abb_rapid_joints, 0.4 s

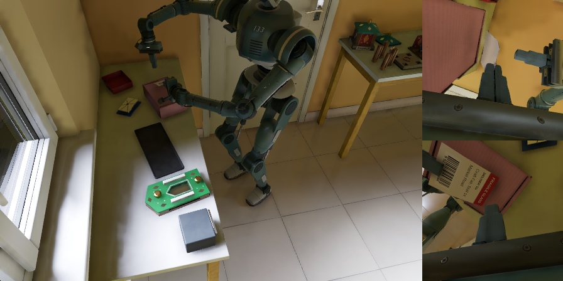R joints 50 73 -50 102 90 -87 -16, 422 -371 191, 2 21 -98, 65 -74 -14, 0. L joints 46 -2 -68 66 109 -37 17, 429 -248 153, -7 -97 -25, -1 -25 97, 0. Torso joints 443. Base. Camera 968 950 1100, -39 -57 -73, -82 57 0
T_ROB_R: MoveAbsJ [49.8,73.5,-50.0,102.5,90.1,-86.9,-15.9], vmax, fine, tool0;
T_ROB_R: g_MoveTo 0.0;
T_ROB_L: MoveAbsJ [46.1,-1.5,-68.2,65.6,109.1,-37.2,17.5], vmax, fine, tool0;
T_ROB_L: g_MoveTo 0.0;
Set_torso [442.6];
Set_base [0.0,0.0,0.0];

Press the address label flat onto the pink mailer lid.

T_ROB_R: MoveAbsJ [49.0,72.6,-50.6,102.8,89.0,-85.8,-15.0], vmax, fine, tool0;
T_ROB_R: g_MoveTo 0.2;
T_ROB_L: MoveAbsJ [44.3,-3.2,-66.9,61.3,109.7,-38.6,12.8], vmax, fine, tool0;
Set_base [-0.1,-0.1,0.0];
